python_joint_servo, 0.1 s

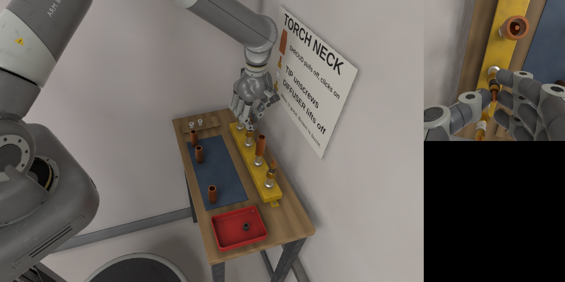R joints -26 58 -46 90 32 64 143, 665 -53 1019, 0 0 -100, -96 29 0, 6, tips 0 -16 176, 30 10 178, 0 13 179, -30 11 178. Torso joints 938. Base. Camera 126 -442 1611, 47 50 -73, 71 -71 -3
arm.servo_j([-0.450, 1.016, -0.807, 1.563, 0.553, 1.114, 2.494])
arm.gripper.move(0.006)
arm.move_thumb(0.000, -0.016, 0.176)
arm.move_index(0.030, 0.010, 0.178)
arm.move_middle(0.000, 0.013, 0.179)
arm.move_ring(-0.030, 0.011, 0.178)
torso.move(0.938)
base.move(0.000, 0.000, 0.000)

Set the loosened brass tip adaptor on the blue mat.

arm.servo_j([-0.393, 0.969, -0.709, 1.565, 0.468, 1.053, 2.161])
arm.gripper.move(0.003)
arm.move_thumb(0.000, -0.014, 0.176)
arm.move_index(0.030, 0.009, 0.178)
arm.move_middle(0.000, 0.009, 0.178)
arm.move_ring(-0.030, 0.011, 0.177)
